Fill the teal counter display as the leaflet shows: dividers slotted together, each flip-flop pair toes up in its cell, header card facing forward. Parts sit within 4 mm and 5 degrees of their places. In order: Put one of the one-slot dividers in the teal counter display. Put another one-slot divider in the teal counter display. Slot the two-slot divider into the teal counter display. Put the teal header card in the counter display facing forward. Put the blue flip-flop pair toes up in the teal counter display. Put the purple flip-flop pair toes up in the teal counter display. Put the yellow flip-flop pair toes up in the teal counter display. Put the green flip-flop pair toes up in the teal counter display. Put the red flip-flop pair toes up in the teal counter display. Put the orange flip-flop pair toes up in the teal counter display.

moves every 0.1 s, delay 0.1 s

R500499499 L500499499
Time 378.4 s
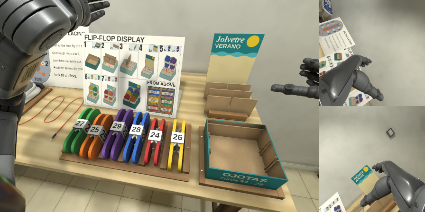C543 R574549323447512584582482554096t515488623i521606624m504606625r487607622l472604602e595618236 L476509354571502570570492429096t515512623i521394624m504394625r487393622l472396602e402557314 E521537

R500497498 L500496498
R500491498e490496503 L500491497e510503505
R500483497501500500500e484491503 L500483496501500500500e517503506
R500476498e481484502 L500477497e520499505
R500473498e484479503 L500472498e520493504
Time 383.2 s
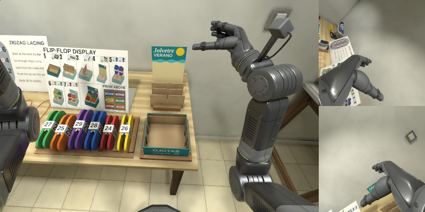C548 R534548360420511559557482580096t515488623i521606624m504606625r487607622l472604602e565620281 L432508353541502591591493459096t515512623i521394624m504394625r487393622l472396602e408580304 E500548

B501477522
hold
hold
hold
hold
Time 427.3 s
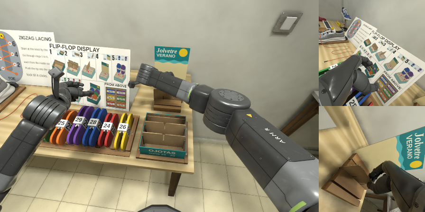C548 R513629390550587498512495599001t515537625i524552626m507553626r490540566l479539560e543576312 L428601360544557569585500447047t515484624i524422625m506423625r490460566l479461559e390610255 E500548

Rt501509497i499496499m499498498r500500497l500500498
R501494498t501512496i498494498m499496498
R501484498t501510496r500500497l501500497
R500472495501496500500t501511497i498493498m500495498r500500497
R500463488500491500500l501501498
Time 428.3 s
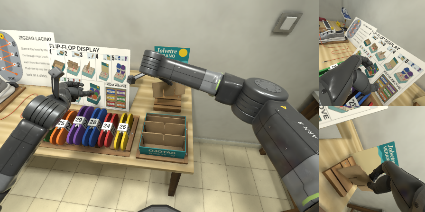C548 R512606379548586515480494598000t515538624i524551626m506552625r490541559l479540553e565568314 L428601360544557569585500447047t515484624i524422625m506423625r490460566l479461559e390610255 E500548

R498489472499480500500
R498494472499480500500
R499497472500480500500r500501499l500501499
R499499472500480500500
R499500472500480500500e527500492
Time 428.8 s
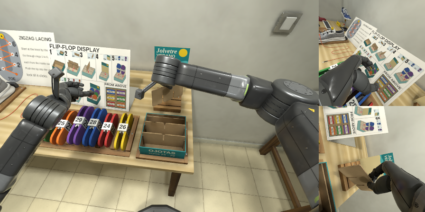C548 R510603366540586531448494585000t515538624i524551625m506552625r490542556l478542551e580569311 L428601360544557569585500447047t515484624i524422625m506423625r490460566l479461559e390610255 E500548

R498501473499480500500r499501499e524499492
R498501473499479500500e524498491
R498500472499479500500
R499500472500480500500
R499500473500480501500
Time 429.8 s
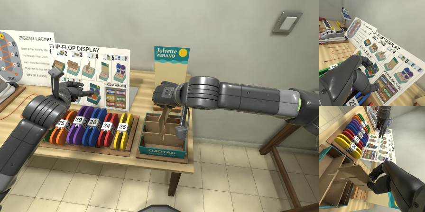C548 R506604341511586550405495531000t515538624i524551625m506552625r489543556l478542551e602568301 L428601361544557569585500447047t515484624i524422625m506423625r490460566l479461559e390610255 E500548

R500499479499484500500
R500500484499488501500
R500500490500493500500
R500500494500496500500
hold
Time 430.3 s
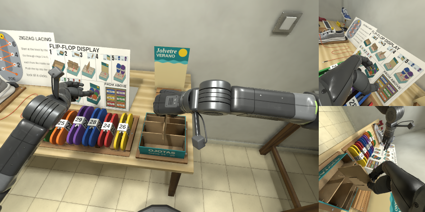C548 R506604334502586551401495513000t515538624i524551625m506552625r489543556l478542551e606567298 L428601361544557569585500447047t515484624i524422625m506423625r490460566l479461559e389610255 E500548

hold
hold
R500502501500500502500
R499505503500500504500
R499508502
R500510500
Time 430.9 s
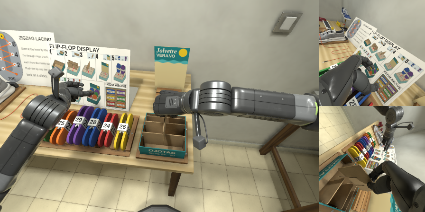C548 R505605335499586550401492512000t515538624i524551625m506552625r489543556l478542551e607569297 L428601361544557569585500447047t515484624i524422625m506423625r490460566l479461559e390610255 E500548

R500512499
R500513499t502511496
R500512499
R501511499
R501508498
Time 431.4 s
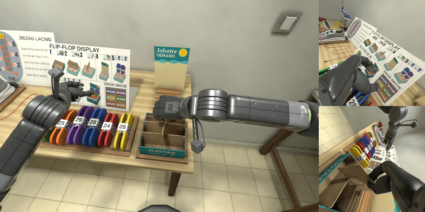C548 R505612335499586551401491512000t515539624i524551625m506552625r489543556l478542551e607573296 L428601361544557569585500447047t515484624i524422625m506423625r490460566l479461559e390610255 E500548

R500507496
R500507497
R500510498
R501513500e501505498
R501516500e500506498
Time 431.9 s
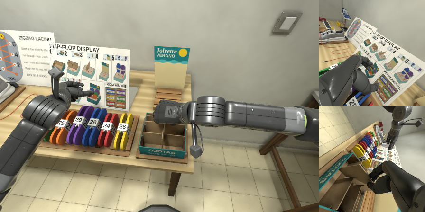C548 R505616334499586550401491512000t515539624i524551625m506552625r489543556l478542551e606576295 L428601361544557569585500447047t515484624i524422625m506423625r490460566l479461559e390610255 E500548

R501518500
R500519499
R501519499
R501517500
R501513500
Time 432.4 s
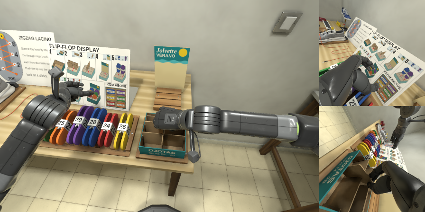C548 R505626334499586550401491512000t515539624i524551625m506552625r489543556l478542551e606581293 L428601361544557569585500447047t515484624i524422625m506423625r490460566l479461559e390610255 E500548

R501510499
R501505499
hold
R500500500
hold
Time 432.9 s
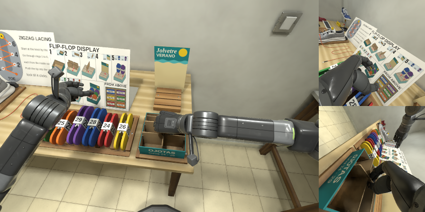C548 R505629334499586551401491512000t515539624i524551625m506552625r489543556l478542551e606582293 L428601361544557569585500447047t515484624i524422625m506423625r490460566l479461559e390610255 E500548

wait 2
Rt501506498i499497499m500497499
Rt501500500i500499500m500499500
Rt500499500i500501500m500501500
Rt500499500i500502500m500502500
Rt500498500i500503500m500503500
Rt500498500i500503500m500503500
Rt500494500i500509500m500508500r500500503l501498502
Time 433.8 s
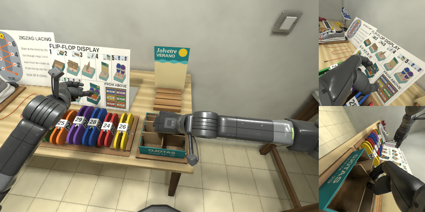C548 R505630334499586550401491512005t515535624i524555626m507556625r489543556l478542551e606582292 L428601361544557569585500447047t515484624i524422625m506423625r490460566l479461559e390610255 E500548

Rt500496500r500499504l500499503
Rr500498507l501498506
hold
Rr500500504l500500503
Rr500500502l500500502
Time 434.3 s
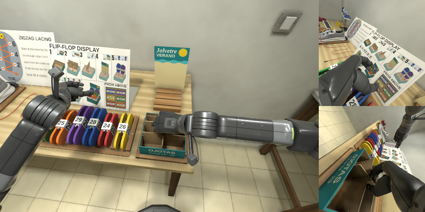C548 R505630334499586550401491512016t515531624i524563626m507563625r490541564l478540558e606582292 L428601361544557569585500447047t515484624i524422625m506423625r490460566l479461559e390610255 E500548

Rr500500502
hold
Rr500500502l501500501
R501497499
R501489499
R501478500500500501500
R501468505499502502500
R502463510497505503500
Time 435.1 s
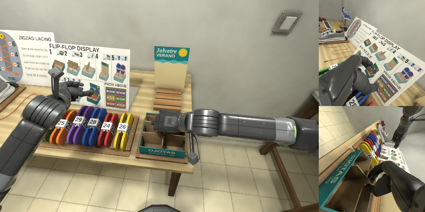C548 R505624334498586551401490512016t515531624i524563626m507563625r490541566l479539559e606579294 L428601361544557569585500447047t515484624i524422625m506423625r490460566l479461559e390610255 E500548

R503467518495509506500
R504475525493513508500
R504481529492515509500
R504482529491515509500e496493506
R505483528491515509500e497493505
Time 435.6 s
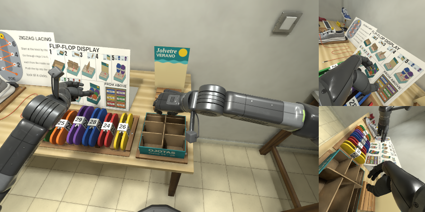C548 R506611345496591541407482532016t515531624i524563626m507563625r490541566l479539559e605574296 L428601361544557569585500447047t515484624i524422625m506423625r490460566l479461559e389610255 E500548

R505483528492515509500
R505483528493515509500
R505484528492515509500
R505483528492515509500
R505483528492515510500
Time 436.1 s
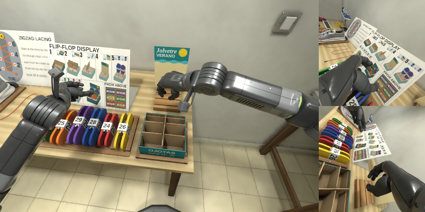C548 R508603359491595529423475558016t515531624i524563626m507563625r490541566l479539559e602572299 L428601361544557569585500447047t515484624i524422625m506423625r490460566l479461559e390610255 E500548

R505483528492515509500
R505483528492514509500
R504483528492514509500
R505483528493515509500
R505483527492515509500e488492509
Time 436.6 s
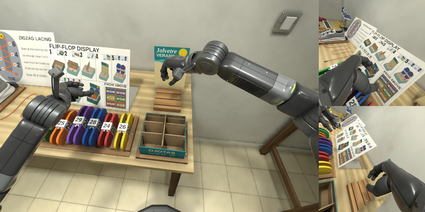C548 R510596373481597518444475579016t515531624i524563626m507563625r490541566l479539559e596571303 L428601361544557569585500447047t515484624i524422625m506423625r490460566l479461559e390610255 E500548

R506483527492515509500
R506483527492515509500
R506484528493515509500
R505483528493515509500
R505484527492515509500
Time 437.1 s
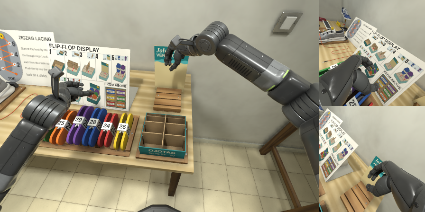C548 R512587387470595511470480593016t515531624i524563626m507563625r490541566l479539559e589567308 L428601360544557569585500447047t515484624i524422625m506423625r490460566l479461559e390610255 E500548

R505483527492515509500
R506483527492515509500
R506484528492515509500
R506484529492515509500
R506487532493514508500
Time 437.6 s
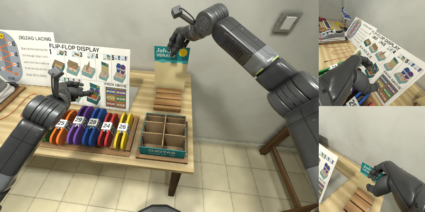C548 R514580401457590506498492600016t515531624i524563626m507563625r490541566l479539559e578561312 L428601360544557569585500447047t515484624i524422625m506423625r490460566l479461559e390610255 E500548

R506491534494513507500
R505498529496508504500
R504502521499503502500
R503503512
R503501505
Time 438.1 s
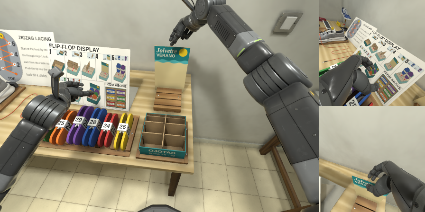C548 R516578415450586505512501599016t515531624i524563626m507563625r490541566l479539559e562553315 L428601360544557569585500447047t515484624i524422625m506423625r490460566l479461559e390610255 E500548

hold
hold
R501499499
hold
hold
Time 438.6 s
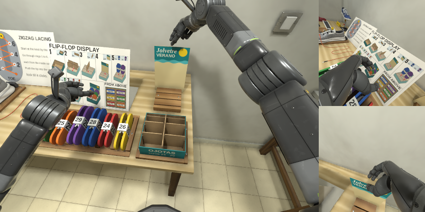C548 R516578416450587506512500599016t515531624i524563626m507563625r490541566l479539559e561553316 L428601360544557569585500447047t515484624i524422625m506423625r490460566l479461559e390610255 E500548

R501505498
R500512498
R501516499
R501513499t500502500i500496500m500497500
R501512499t500504500i500494500m500495500
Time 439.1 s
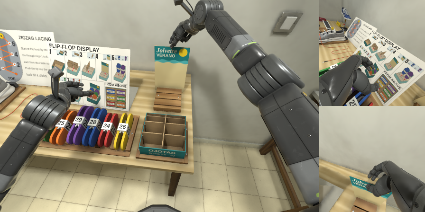C548 R516583417450587506512500599016t515531624i524562626m507563625r490541566l479539559e562557315 L428601360544557569585500447047t515484624i524422625m506423625r490460566l479461559e390610255 E500548

R501510498t500504500i500494500m500495500
R501506498t500504500i500494500m500494500
Rt500504500i500494500m500494500
Rt500504500i499494499m500494499
Rt500504500i499496499
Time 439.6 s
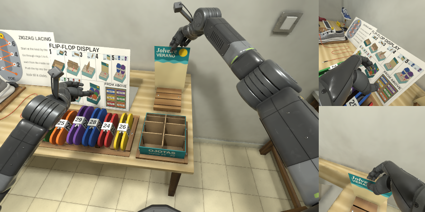C548 R516587416450587506512500599002t515537624i524554626m507554626r490541566l479539559e562559315 L428601360544557569585500447047t515484624i524422625m506423625r490460566l479461559e390610255 E500548

Rt500502499m500499499
Rt501507497i499496498m499498498r500500498l500500499
Rt501511496i499494498m499496498r500500497l500500497
R501494499l501500497
R501484498i498494498r500500497
R500474491m500496498r500500497l501501498e510489500
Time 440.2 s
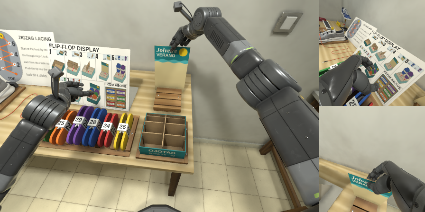C548 R515585416450587506512500599000t515538624i524552626m506552625r490541563l479539557e562557315 L428601360544557569585500447047t515484624i524422625m506423625r490460566l479461559e390610255 E500548

R499470478l500500498
R498469465r500500497l500500498
R497469456501500500500l500500498
R496469451
R495470449r500501497l500501498e532494491
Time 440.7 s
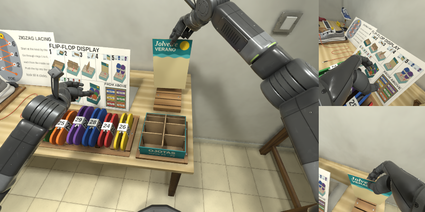C548 R513570400451587508512498599000t515538624i523552626m507552625r490540559l479540553e579557312 L428601360544557569585500447047t515484624i524422625m506423625r490460566l479461559e389610255 E500548

R494473448500500500500
R494479447501499500500
R494487445502499500500r500501499l500501499
R494495443502499500500
R494499443502500500500
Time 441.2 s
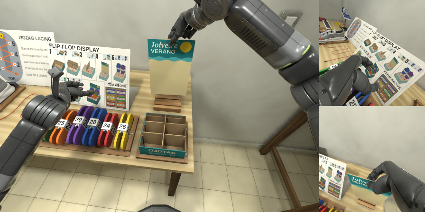C548 R510562374451587511512495599000t515538624i523552626m507552625r490542557l478541551e593556307 L428601360544557569585500447047t515484624i524422625m506423625r490460566l479461559e390610255 E500548

R494501445502500500500r500501499e517502491
R495500453502499500500
R497500465502499500500
R498500479
R499500489
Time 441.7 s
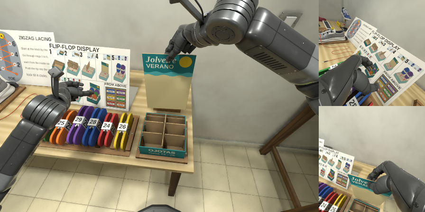C548 R508562354451586514512491599000t515538624i523552626m507552625r490543556l478542551e598557304 L428601361544557569585500447047t515484624i524422625m506423625r490460566l479461559e390610255 E500548

hold
hold
hold
R501502499499502500500
R502505500498504500500
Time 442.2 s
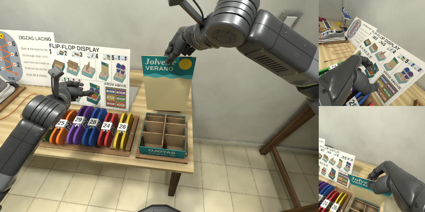C548 R508563353451586514513492599000t515538624i523552626m507552625r490543556l478542551e598557304 L428601361544557569585500447047t515484624i524422625m506423625r490460566l479461559e390610255 E500548

R502508500
R501509499
R501509497
R501509496
R501509497
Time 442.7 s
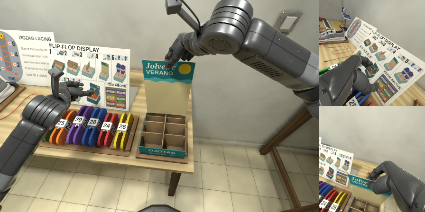C548 R508567353452586514516493599000t515538624i523552626m507552625r490543556l478542551e598560304 L428601361544557569585500447047t515484624i524422625m506423625r490460566l479461559e390610255 E500548

R500510498
R501507502
R501505504
R501506503
R501509500
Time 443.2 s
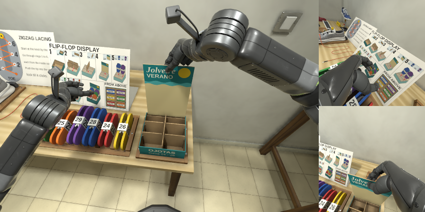C548 R508572354452586514516493599000t515538624i523552626m507552625r490543556l478542551e598562304 L428601361544557569585500447047t515484624i524422625m506423625r490460566l479461559e390610255 E500548

R501512498
R501514496
R500521497e504509496
R500521499e503509496
R501521499e503510496
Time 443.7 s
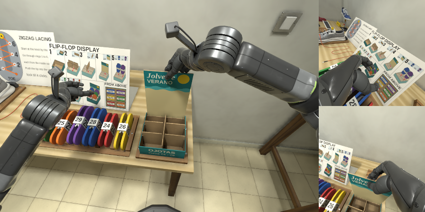C548 R508580354452586514516493599000t515538624i523552626m507552625r490543556l478542551e600566302 L428601361544557569585500447047t515484624i524422625m506423625r490460566l479461559e390610255 E500548

R501520498e502511496
R501514498t500511496i499495498
R501509499
R500505499
hold
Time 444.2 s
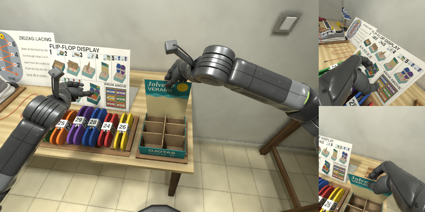C548 R508587354452586514516493599000t515539624i524552626m507552625r490543556l478542551e601570301 L428601361544557569585500447047t515484624i524422625m506423625r490460566l479461559e390610255 E500548

R500500499
hold
R501499499
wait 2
Rt500505498i500498499m500498499
Rt501500500i500499500m500499500
Rt500499500i500501500m500501500
Rt500499500i500502500m500502500
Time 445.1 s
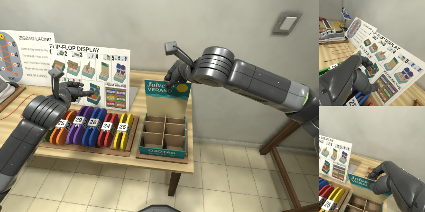C548 R508588354452586514516493599001t515537624i524553626m507553625r490543556l478542551e601570301 L428601361544557569585500447047t515484624i524422625m506423625r490460566l479461559e390610255 E500548

Rt500498500i500503500m500503500
Rt500498500i500503500m500503500
Rt500494500i500508500m500507500r500500503l501498502
Rt500496500m500507500r500499504l501498503
Rr500498507l501498505
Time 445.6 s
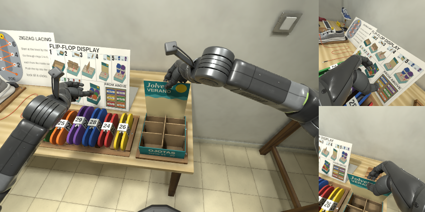C548 R508587354452586514516493599013t515532624i524560626m507560625r490542559l479540553e601570301 L428601361544557569585500447047t515484624i524422625m506423625r490460566l479461559e390610255 E500548

Rl500499504
R501494499t500496500i500505500m500505500r500501503
R501484499t500493500i500507499m500507500r500500502l500500502
R500475499r500500502
R500474498i500504500l501500502
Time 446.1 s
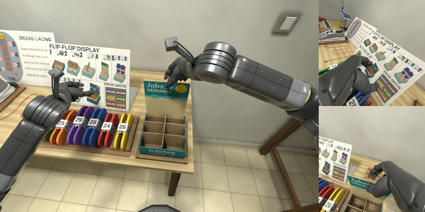C548 R508582354451586514516493599027t515526624i524568625m507568625r490541564l478539558e600568302 L428601361544557569585500447047t515484624i524422625m506423625r490460566l479461559e390610255 E500548

R501480498r500499501
R501489499r500499501l500500501
hold
hold
hold
B498503500
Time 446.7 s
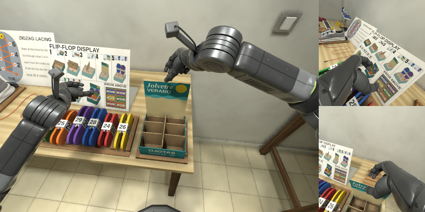C548 R508578354452586514516493599030t515525624i524570625m507569625r490540566l478539559e599566303 L428601361544557569585500447047t515484624i524422625m506423625r490460566l479461559e390610255 E500548

B490511500
B480524499
B471535498
B465543498
R494497496500500500500 B461546499
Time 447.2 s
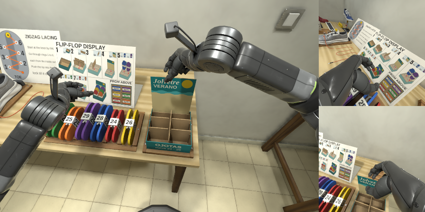C548 R507577353451586514515493599030t515525624i524570625m507569625r490540566l478539559e598565302 L427601360543557569585500447047t515484624i524422625m506423625r490460566l479461559e388610253 E500548

B462545499
B468538499
B477528499
B487516499
hold
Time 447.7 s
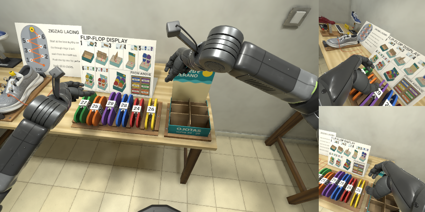C548 R509577354451586514516493599030t515525624i524570625m507569625r490540566l478539559e602566304 L429601361544557569585500447047t515484624i524422625m506423625r490460566l479461559e392611257 E500548

hold
hold
hold
hold
hold
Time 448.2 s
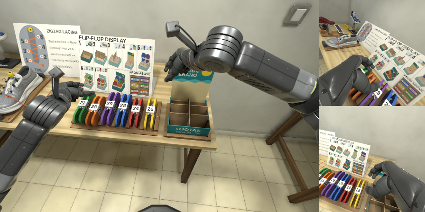C548 R508578353451586513516494599030t515525624i524570625m507569625r490540566l478539559e599566302 L428601360544558569585500447047t515484624i524422625m506423625r490460566l479461559e389610255 E500548

hold
hold
hold
hold
R506501497502503502500t500496500i500503500m499503500 L507501501497498501500
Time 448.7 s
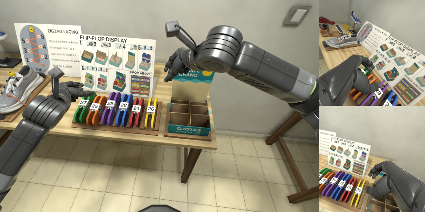C548 R508577354451586513516494599030t515525624i524570625m507569625r490540566l478539559e599566302 L428601361544557569585500447047t515484624i524422625m506423625r490460566l479461559e389610255 E500548

R512504495503507504500t500491500i500508500m499509500 L513503504494495502500
R520508493505511507500t500486500i500514500m500514500 L523506507491492503500
R525509492507513509500t500483500i500516500m500517500 L529508509489489505500
R528510490508515510500t500482500i500517500m500517500 L533510511487488505500
R528511490508515510500t500485500i500514500m500514500 L534510512486487505500
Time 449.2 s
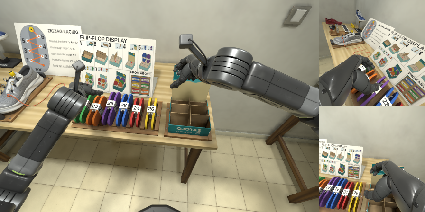C548 R517581351445578531535488593068t515505624i524589626m506589625r490540566l478539559e607572295 L438605364530570565592497460047t515484624i524422625m506423625r490460566l479461559e403614271 E500548

R527512490508516510500 L534510512486487505500
R526512490508516510500e516516478 L533510511486487506500e545491541
R526511490507516509500 L532512511486488505500e544488536
R526511490508516509500 L531515511486488505500e547489530
R526511490508516510500 L526524509489490504500
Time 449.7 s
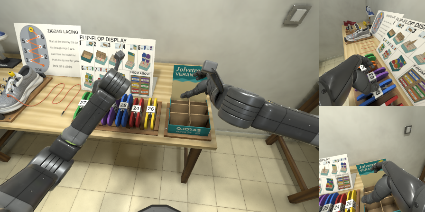C548 R530586348446563556561484578086t515496624i524597626m506597625r490540566l478539559e615581284 L453613370511586550598498481047t515484624i524422625m506423625r490460566l479461559e427610291 E500548

R525512490508515510500 L520533506492492503500
R525512491508515510500 L510532503495496502500
R524512491508516509500 L503524501
R524512491508516510500 L499513500500500500500
R523511491508516510500e502512485 L498506499
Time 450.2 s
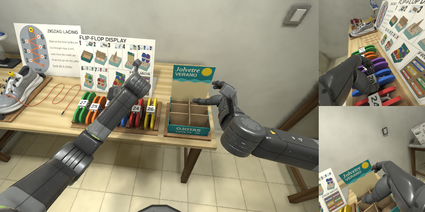C548 R543592345454545577582487556086t515496624i524597626m506597625r490540566l478539559e618589273 L458626372504590543599501489047t515484624i524422625m506423625r490460566l479461559e435611291 E500548

R524511491508516510500e501514484
R524511491508516509500e497521481
R523512492507516509500e494526479
R522510492507515509500e493525479
R517508494506511507500e494518483
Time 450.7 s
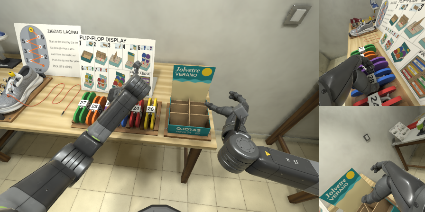C548 R556597341471527592595497531086t515496624i524597626m506597625r490540566l478539559e617599263 L458626372504590543599501489047t515484624i524422625m506423625r490460566l479461559e435612291 E500548

R511505496504508505500e495514487
R505502498e495510492
R502500499501502501500e495508494
hold
hold
